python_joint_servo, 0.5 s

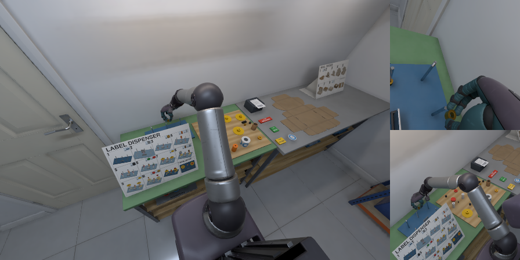R joints 9 50 8 70 34 42 -76, 694 50 134, -1 0 -100, 67 74 -1, 11, tips 15 34 124, 24 60 125, 6 60 125, -10 42 56, -22 42 51. Torso joints 700. Base. Camera 16 124 763, 62 -25 -75, -37 -93 0
arm.servo_j([0.163, 0.879, 0.148, 1.226, 0.602, 0.732, -1.322])
arm.gripper.move(0.011)
arm.move_thumb(0.015, 0.034, 0.124)
arm.move_index(0.024, 0.060, 0.125)
arm.move_middle(0.006, 0.060, 0.125)
arm.move_ring(-0.010, 0.042, 0.056)
arm.move_little(-0.022, 0.042, 0.051)
torso.move(0.700)
base.move(0.000, 0.000, 0.000)

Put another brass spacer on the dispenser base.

arm.servo_j([0.125, 0.933, 0.150, 1.174, 0.597, 0.699, -1.297])
arm.gripper.move(0.000)
arm.move_thumb(0.015, 0.040, 0.122)
arm.move_index(0.023, 0.056, 0.124)
arm.move_middle(0.006, 0.057, 0.124)
arm.move_ring(-0.010, 0.043, 0.056)
arm.move_little(-0.021, 0.041, 0.052)
